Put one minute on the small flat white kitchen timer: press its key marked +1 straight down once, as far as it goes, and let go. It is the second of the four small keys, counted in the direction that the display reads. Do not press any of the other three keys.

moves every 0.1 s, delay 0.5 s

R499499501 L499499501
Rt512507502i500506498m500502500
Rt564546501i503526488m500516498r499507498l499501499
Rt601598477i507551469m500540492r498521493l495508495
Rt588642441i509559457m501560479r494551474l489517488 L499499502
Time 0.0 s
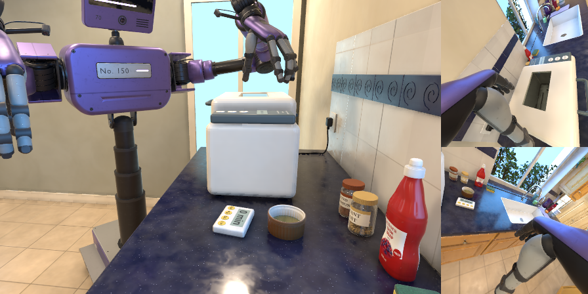C515 R384532394500600500560500420168t526482716i537682718m507683719r478684713l451681680e260522439 L540503523501600500439500580168t526519716i537318718m507317719r478316713l451319680e560481654

Rt518650418i507542466m501563465r493551471l482532473
Rt469607436i504521480m501535476r494542469l484529473
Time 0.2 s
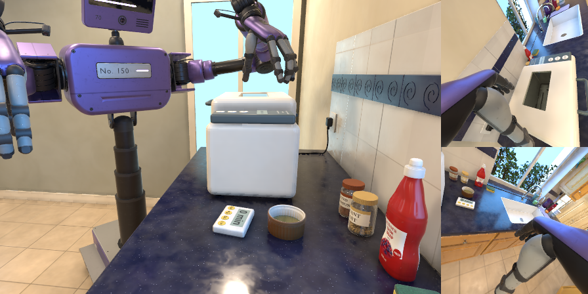C515 R384532394500600500560500420168t526482716i537682718m507683719r478684713l451681680e260522439 L540503523500600500439500580168t526519716i537318718m507317719r478316713l451319680e560481654

Rt467550470i501509490m500518484r497516486
Rt486511494i498504496l495510488
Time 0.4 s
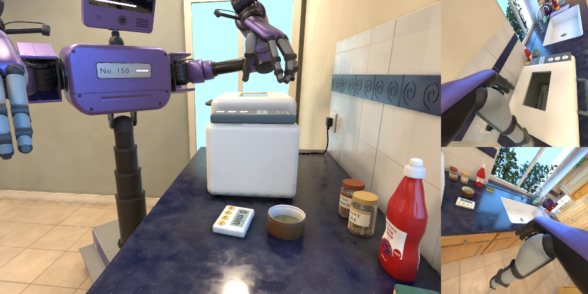C515 R384532394500600500560500420163t567505720i538696713m507693719r478688712l451679681e260522439 L540503522500600500439500580168t526519716i537318718m507317719r478316713l451319680e560481654

Rt497485512i488465527m498468521r501479517l498502497
R499499502t487461521i484403546m499372530r504406534l503462524
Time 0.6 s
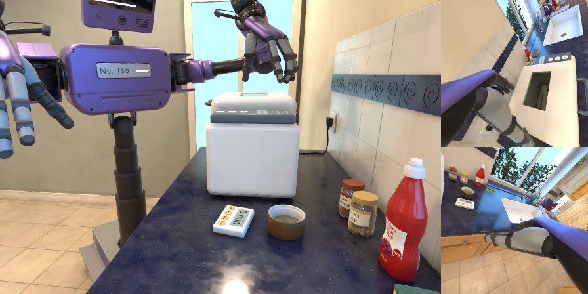C515 R384532394500600500560500420108t638601679i544734688m507736706r474721697l444689675e260523439 L540503523500600500439500580168t526519716i537318718m507317719r478316713l451319680e560481654

Rt468438519i487358537m502323473r510340492l518390519
Rt447425499i495386512m505359422r511355432l528363466
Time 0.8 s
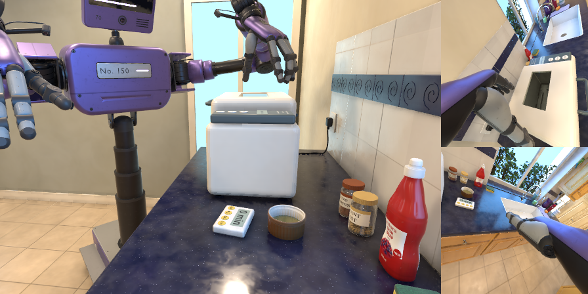C515 R384531394500600500560500420052t610673635i546742681m508760687r470746678l434708658e260522439 L540503523500600500439500580168t526519716i537318718m507317719r478316713l451319680e560481654

Rt452438491m504441420r508423413l523403426
Rt469463489i501486497r503481449l514466438
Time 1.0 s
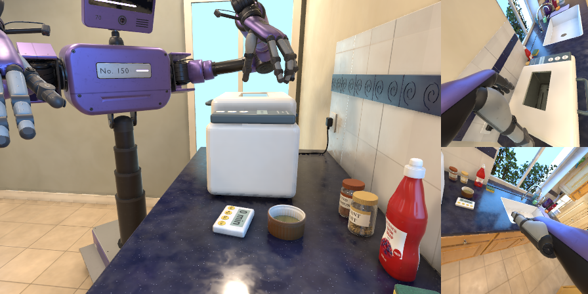C515 R384532394500600500560500420050t604677634i544743680m508763684r470747677l431711654e260522439 L540503523500600500439500580168t526519716i537318718m507317719r478316713l451319680e560481654

Rt485485493i500497499r501497486l505497476
Rt494496494i500497499m500500497r501499491l501500492
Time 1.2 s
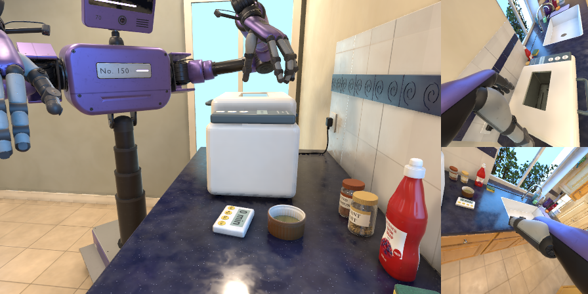C515 R384532394499600500560501420000t594652652i531679719m506677719r472687708l433690672e261522439 L540503523500600500439500580168t526519716i537318718m507317719r478316713l451319680e560481654

R508500501500499500500t496497496i501492498
R520501503500496500500i500497499r500500494l500501496
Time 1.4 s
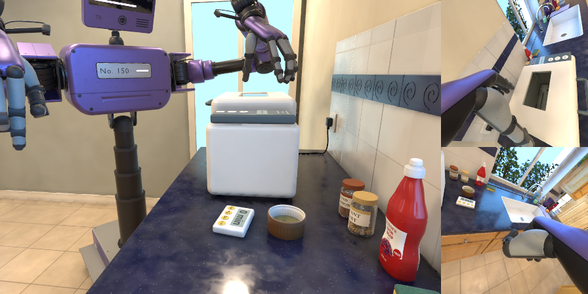C515 R384532394499600501560501420000t561604652i529598722m510579650r481577652l451578652e261522439 L540503523500600500439500580168t526519716i537318718m507317719r478316713l451319680e560481654

R535503505500493500500t499499499i500497499
R548505507499492500500i500498499
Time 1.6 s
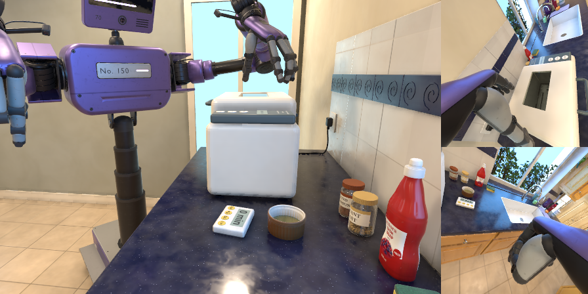C515 R384531394499600500560500420000t542581645i529593721m511577632r482571624l461567611e261522439 L540503523500600500439500580168t526519716i537318718m507317719r478316713l451319680e560481654

R554507508499491499500
R555508508499490499500i500498500
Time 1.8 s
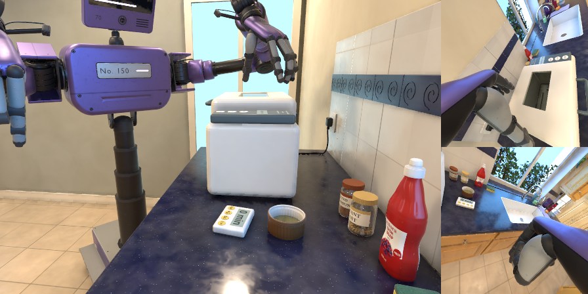C515 R384532394499600500560500420000t538578642i529590720m511577631r483571619l461567607e260522439 L540503523500600500439500580168t526519716i537318718m507317719r478316713l451319680e560481654

R554508507499490498500
R553510508498490498500
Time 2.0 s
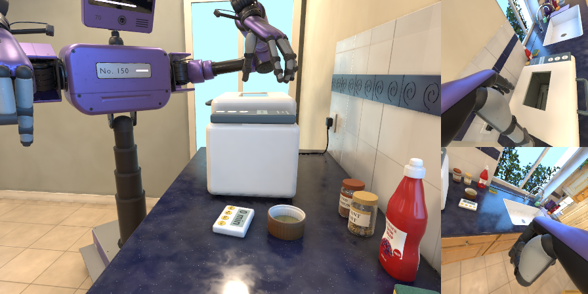C515 R389532394499600500563501423000t537577640i530586719m511577630r483571616l461567605e264523438 L540503523501600500439500580168t526519716i537318718m507317719r478316713l451319680e560481654

R553511508498491497500i500499500
R553512508498491497500e542507503
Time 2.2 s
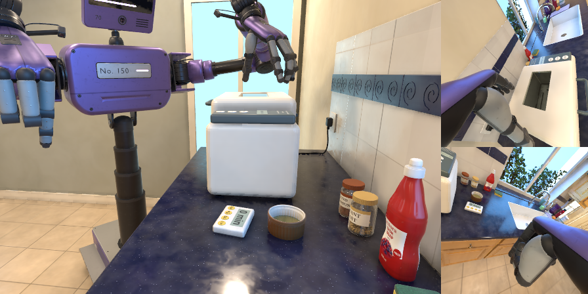C515 R401534395499600501568502427000t537577640i530585718m511577630r483570615l461568605e273524437 L540503523501600500439500580168t526519716i537318718m507317719r478316713l451319680e560481655

R553513507498491496500e541506504
R553514507497491496500
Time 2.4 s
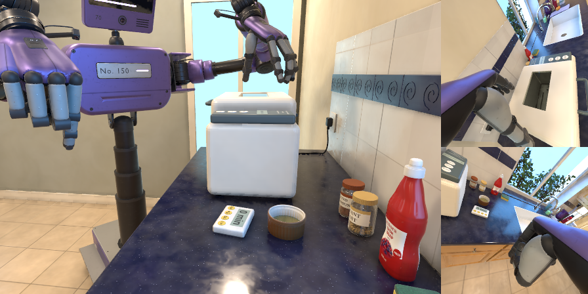C515 R412536397498600502574503433000t537577640i530584718m511577630r483570615l461568605e283524435 L540503523501600500439500580168t526519716i537318718m507317719r478316713l451319680e560481655

R552515507497491496500
R552516508498491496500
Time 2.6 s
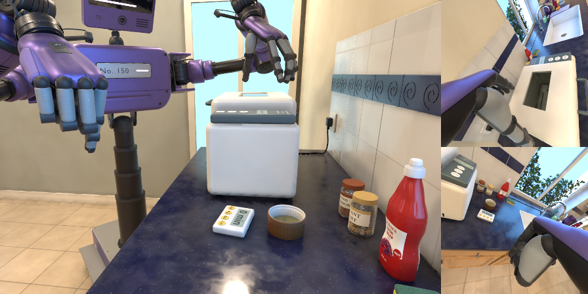C515 R424538398497600502579504439000t537577640i530584718m511577630r483570615l461568605e293525435 L540503523501600500439500579168t526519716i537318718m507317719r478316713l451319680e560481655

R552518507498491496500
R551519507498491496500
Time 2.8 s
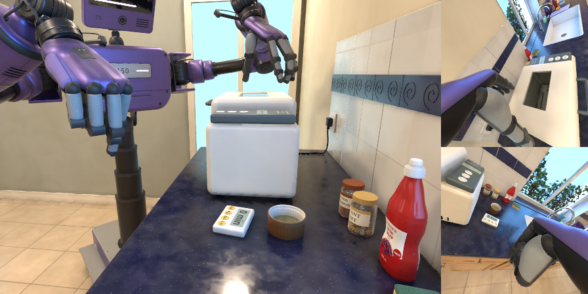C515 R435541399496600502583504445000t537577640i530584718m511577630r483570615l461568605e302525435 L540503523501600500439500579168t526519716i537318718m507317719r478316713l451319680e560481654

R550519507497491496500
R550520507497491496500
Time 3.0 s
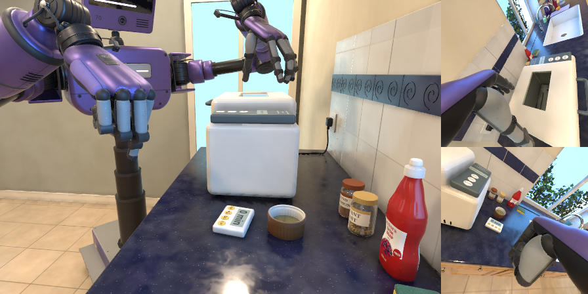C515 R447544400497600502587504451000t537577640i530583718m511577630r483570615l461568605e311525436 L540503523501600500439500579168t526519716i537318718m507317719r478316713l451319680e560481654

R547521507497492495500
R542521506497493495500
